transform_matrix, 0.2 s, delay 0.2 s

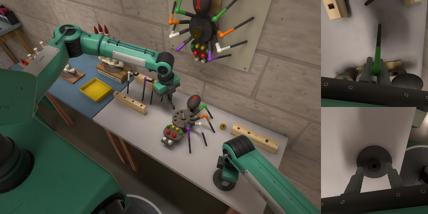R 441 -319 44, 0 0 -100, -97 -25 0, 48. L 609 46 107, -1 -2 -100, 93 -36 0, 11. Base. Camera 103 -323 801, 50 41 -76, 56 -82 -8
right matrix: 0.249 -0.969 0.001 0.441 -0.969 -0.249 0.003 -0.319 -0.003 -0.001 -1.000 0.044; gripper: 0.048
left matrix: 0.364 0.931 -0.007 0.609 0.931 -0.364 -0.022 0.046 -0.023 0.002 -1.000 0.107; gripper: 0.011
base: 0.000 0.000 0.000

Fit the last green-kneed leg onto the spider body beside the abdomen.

right matrix: 0.249 -0.968 0.000 0.441 -0.968 -0.249 0.003 -0.319 -0.002 -0.001 -1.000 0.043
left matrix: 0.725 0.689 -0.015 0.641 0.688 -0.725 -0.013 0.003 -0.020 -0.001 -1.000 0.102; gripper: 0.000
